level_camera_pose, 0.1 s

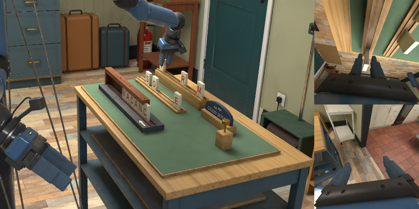R -164 497 818, 80 58 -11, 7 -28 -96, 94. L 61 615 2013, -17 92 35, -90 0 -43, 26. Base. Camera 720, 2 38 93, 100 -4 0
R459624454580558489507472404094 L515654753483592535410500457026 B500500500

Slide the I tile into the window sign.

hold
